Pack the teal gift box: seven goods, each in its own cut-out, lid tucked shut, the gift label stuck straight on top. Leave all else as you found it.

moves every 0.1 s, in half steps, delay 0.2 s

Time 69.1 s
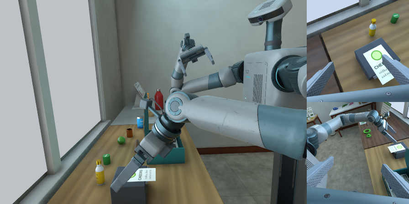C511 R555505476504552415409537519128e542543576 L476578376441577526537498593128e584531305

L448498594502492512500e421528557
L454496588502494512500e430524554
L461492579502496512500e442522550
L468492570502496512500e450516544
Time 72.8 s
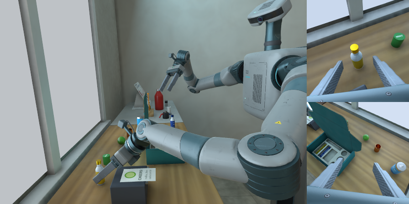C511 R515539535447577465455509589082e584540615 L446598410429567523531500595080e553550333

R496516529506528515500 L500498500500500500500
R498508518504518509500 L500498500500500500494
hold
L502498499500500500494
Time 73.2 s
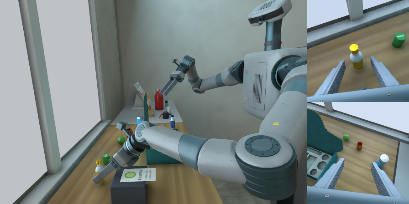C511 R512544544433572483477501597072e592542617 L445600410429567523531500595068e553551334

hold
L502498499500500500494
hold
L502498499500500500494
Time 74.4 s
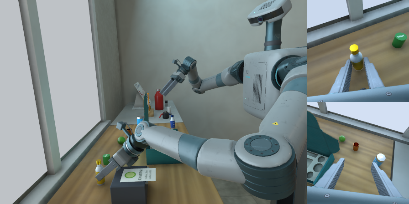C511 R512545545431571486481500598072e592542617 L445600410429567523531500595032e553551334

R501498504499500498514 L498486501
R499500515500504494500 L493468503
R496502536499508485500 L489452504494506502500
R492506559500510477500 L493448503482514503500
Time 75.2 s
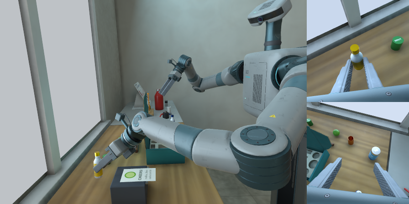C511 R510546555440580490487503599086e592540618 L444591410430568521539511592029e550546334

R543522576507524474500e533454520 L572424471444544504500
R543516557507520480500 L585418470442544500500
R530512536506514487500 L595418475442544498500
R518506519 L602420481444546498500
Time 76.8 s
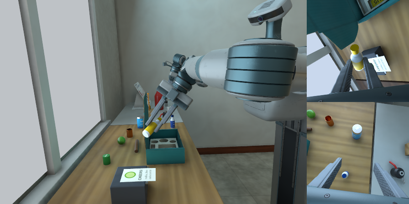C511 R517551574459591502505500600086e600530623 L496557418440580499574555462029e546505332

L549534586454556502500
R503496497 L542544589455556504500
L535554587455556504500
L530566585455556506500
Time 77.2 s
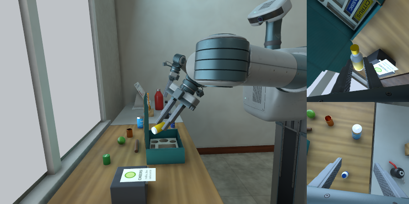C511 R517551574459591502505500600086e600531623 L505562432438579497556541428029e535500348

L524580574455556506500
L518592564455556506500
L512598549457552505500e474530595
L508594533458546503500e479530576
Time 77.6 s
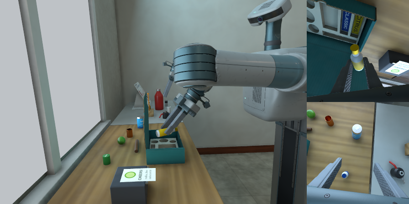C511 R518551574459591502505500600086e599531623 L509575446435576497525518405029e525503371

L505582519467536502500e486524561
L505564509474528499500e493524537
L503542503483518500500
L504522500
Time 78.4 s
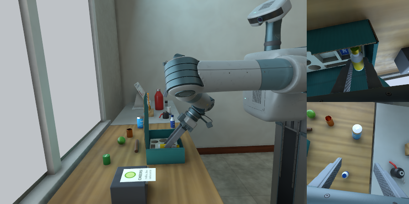C511 R518551574459591502505500600086e599531623 L510592451433574496499493400029e522509384

hold
hold
L501498497
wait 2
L501500497
L500506496
L500510496
L500512496
L500512496499502498500
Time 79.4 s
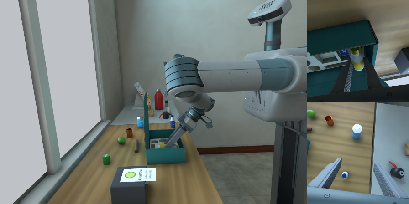C511 R518551574459591502505500600086e599531623 L510593451433574496499493400029e522509384

L500514496
L499514496
L499514498
L499512498
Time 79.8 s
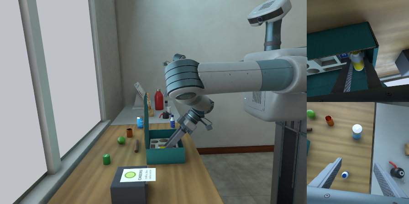C511 R518551574459591502505500600086e599531623 L509596451433574496498493400029e522511383

L499512498
L499510498
L497508499
L499508498
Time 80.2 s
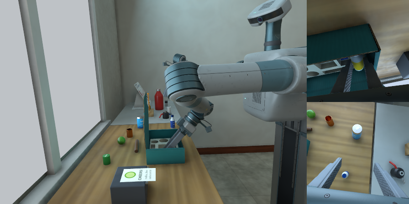C511 R518551574459591502505500600086e599531623 L509598450433575496498493400029e522512383

L501506497
hold
L501500497500500500510
L501500497500500500503
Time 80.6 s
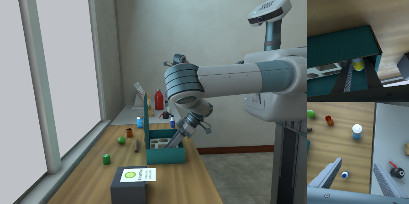C511 R518551574459591502505500600086e599531623 L508599450433575496498493400029e522514383

hold
hold
L502498499
hold
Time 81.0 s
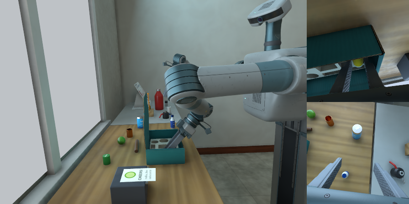C511 R518551574459591502505500600086e599531623 L508600450434575496498493400032e522514383

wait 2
R507508497499496503494 L508480499
R514518497496490506500e556476518 L516458498500498500500
R525532497493482511500e608434532 L527430498504496499500
R533544498493476515494e644388536 L533412496507492497500
R541552495493472520500e657350525 L526410490516486496500
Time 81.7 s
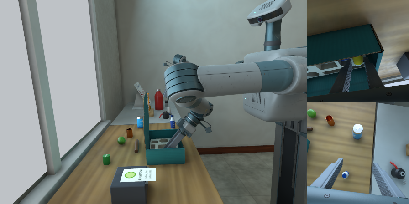C511 R518553574458591501503501600080e602530624 L509597450434575496498493400032e522512383

R542556493491470522494e647344509 L515416484523480493500
R544558492490468525500e628356493 L504424477526478490500
R547564493489466528496 L494418468530474489500
R554572495489464532500 L486408458532472488535
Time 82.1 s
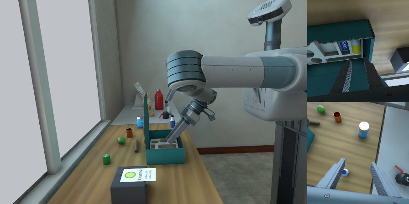C511 R523561574451586491489504599068e625510629 L513584450435576497504500400032e523504379

R563580496490462536500 L477398449534468487500
R568584494491460538500 L467390440533466485500
R567580492491462538500 L456390433533464485500
R560574490492468535500 L448394430535464485500
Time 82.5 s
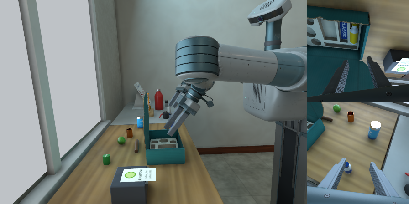C511 R530573573440576475469506595064e642492626 L511570444441581501520516403064e528497364

R550558490494474530500 L437402428534464483500e570474395
R537542490496482523500 L428410427534462483500e564482410
R525526493497488514500 L414426430535458480500e549496432
L401446435537452478500e532508454
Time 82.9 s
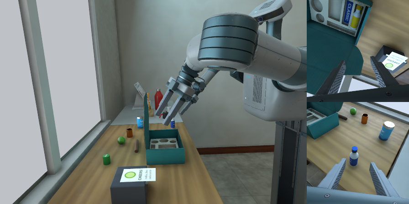C511 R540586572433562460451502587064e645489625 L503553433448585505541531414067e539491345

L389476448540450476500e511522479
R503500497501498502500 L382506465540448474500
L382534487538446475500
L385558507535446474500
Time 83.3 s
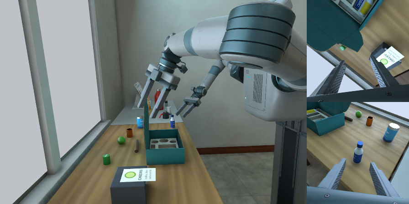C511 R543589571431557456446501584064e644490625 L488543423457589511565539435067e546491336

L392574526534446472500
L398584540533446473500
L406590550532446471500
L411592559530446472500
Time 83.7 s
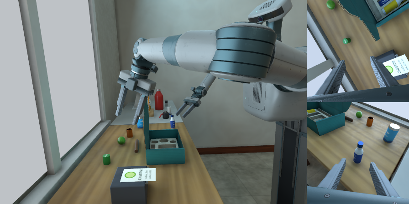C511 R543589571431557455446500584064e644490625 L469551422467592519586538466067e540498341

L419594564529446470500
L427594568527446469500
L440592563525448469500
L453586556521454471500
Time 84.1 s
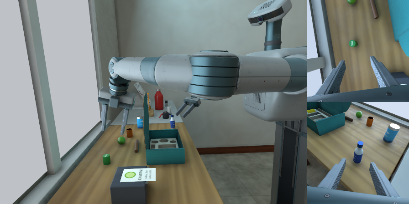C511 R543589571431557455446500584064e644490625 L454565431476593526597525500067e531508354

L469574544517462477500
L482560532512472481500
L491540521508480488500
L497522510
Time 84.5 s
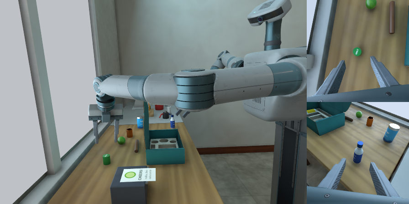C511 R543589571431557455446500584064e645490625 L444579440485593533596506528067e525517369

hold
hold
hold
R499500496
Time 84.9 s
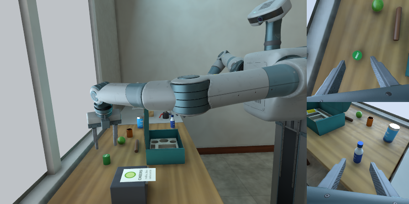C511 R543589571431557455446500584064e645490625 L443584443487593535593500536067e524521373

R490508491 L502498499
R479516484
R477520483
R477518483
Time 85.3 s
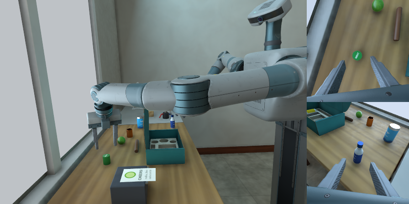C511 R542590571431557455446500584064e644491625 L443584443487593535593500536067e524521373

R479516484
R481516484e507564506
R480516482e508570505
R478516481e502572506
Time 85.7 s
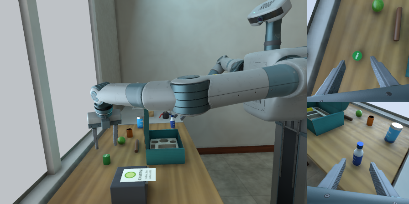C511 R538593569431557455446500584064e643499627 L443584443487593535593500536067e524521373

R475518479e489566506
R475518479501500497500e481554505 Le498500507
R476520481e475546503 Le498500507
R476518481
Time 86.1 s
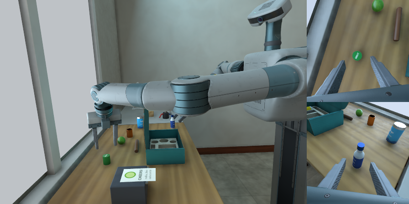C511 R534596566431557455445500584064e645509628 L443584443486593535593500536067e524521373

R479516484
R485510489
hold
hold
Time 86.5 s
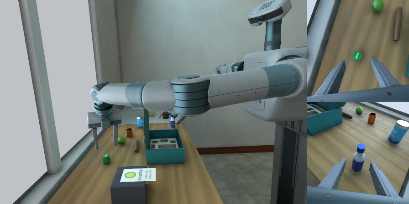C511 R530600563432558456446500584064e641516628 L443584443487593535593500536067e524521373

hold
hold
R501498497500500500494
hold
R501498497501500502494
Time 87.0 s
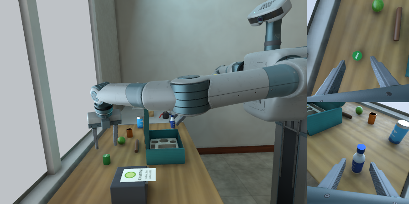C511 R530600563432558456446500584064e640517628 L443584443486593535593500536067e524521373

hold
R504496499500500500494
R504496499500500500500
R502498499500500500494
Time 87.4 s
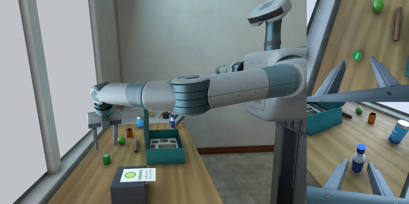C511 R529600563431558456446500584051e640518628 L443584443487593535593500536067e524521373

R501498497
R501498497500500500494
hold
R502498499500500500494
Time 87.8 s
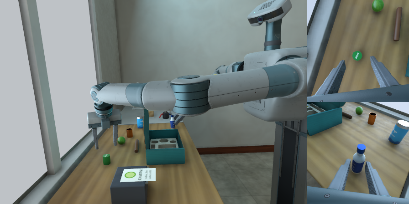C511 R530600563431558456446500584039e640518628 L443584443487593535593500536067e524521373

hold
R502498499500500500494
hold
hold
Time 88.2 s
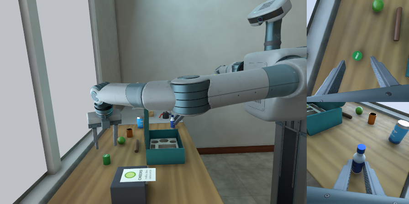C511 R530600563431558456446500584029e640517628 L443584443487593535593500536067e524521373

hold
R504478499
R506460500503498501500
R502450495512492504500
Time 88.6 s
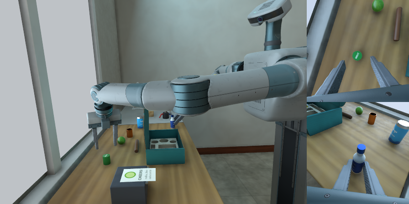C511 R530600563432558455446500584029e640517628 L443584443487593535593500536067e524521373

R495450487524484508500
R480454469537474512500
R465456453545466513500
R454454434550460513500
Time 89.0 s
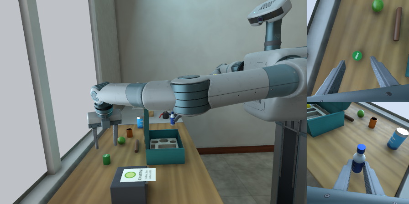C511 R529593562433560457441493581029e642514628 L443584443486593535593500536067e524521373

R446452420551456511500
R444450408551454511500
R445450399551454511500
R449454393552452513500
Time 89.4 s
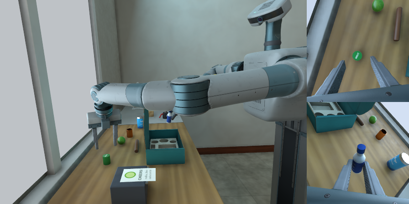C511 R522586552438567459427469560029e631515629 L443584443487593535593500536067e524521373

R452456388550452513500e329500466
R455462385550450513500e326488456
R460466381548450514500
R465474379548450514500
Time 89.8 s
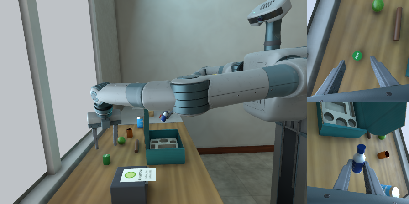C511 R513579535444574464417451527029e607517626 L443584443487593535593500536067e524521373

R471480376548450514500
R476488374548450514500
R480494373548450514500e338470388 Le500502506
R487502375547450517500e349468375
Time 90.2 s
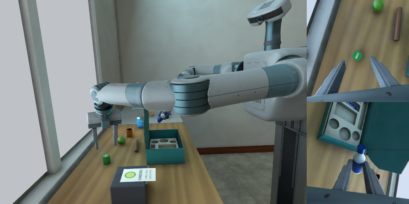C511 R507576516447579469419442489029e579514616 L443584443487593535593500536067e524520373

R492508377547450517500 Le498498507
R497516379547452517500
R503522382549452516500
R508530386549452516500
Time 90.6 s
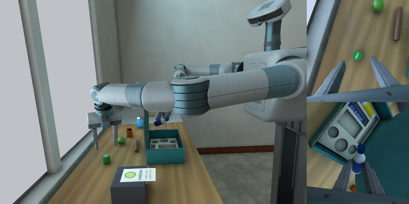C511 R505577496448582476433444452029e554509597 L443585443487593535593500536067e524521373

R512536391549452516500
R515540398549452516500
R519544408551452515500
R521544419550452513500
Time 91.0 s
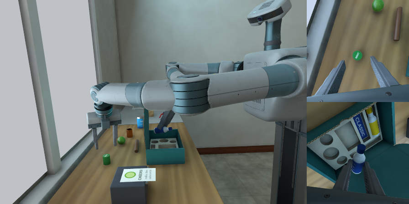C511 R505582477446583485454456423029e536506573 L443585443486593535593500536067e524520373

R521542430549454511500e459484357
R517534449544458509500
R513526465539462507500
R510516481531470503500
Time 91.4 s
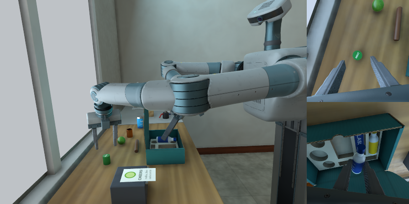C511 R508589464443582493480478405029e526505548 L443584443487593535593500536067e524520373

R507510491522478500500
R505504496513488500500
hold
R503498501
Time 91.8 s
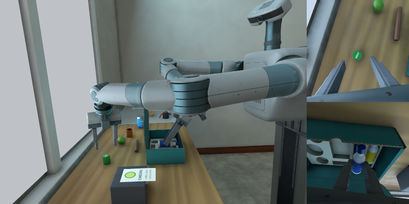C511 R509592461442581498496494400029e524501535 L443584443487593535593500536067e524520373

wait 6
R501500504
R501504502
R501508502
R499512503
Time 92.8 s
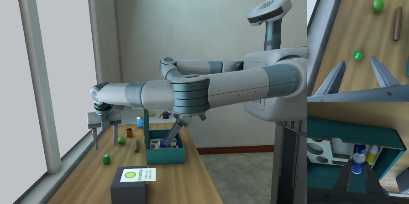C511 R509592461442582498498496400029e524501534 L443584443487593535593500536067e524520373

R499512503502500499500
R499514503
R501514502
R501514502
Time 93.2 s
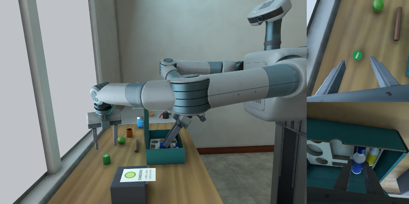C511 R509594461442582498498496400029e524502534 L443584443487593535593500536067e524520373

R501512502
R500512500
R498510501
R498508501
